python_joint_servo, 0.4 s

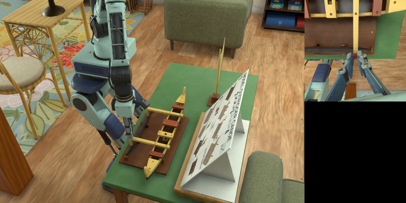R joints 43 33 -15 115 15 33 -83, 284 -360 113, 1 -1 -100, 27 -96 1, 13. Torso joints 336. Base. Camera 720 -1133 1001, -30 71 -64, 94 35 -6
arm.servo_j([0.742, 0.570, -0.259, 2.013, 0.260, 0.581, -1.448])
arm.gripper.move(0.013)
torso.move(0.336)
base.move(0.000, 0.000, 0.000)

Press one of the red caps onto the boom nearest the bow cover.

arm.servo_j([0.745, 0.565, -0.261, 2.008, 0.256, 0.594, -1.449])
arm.gripper.move(0.000)
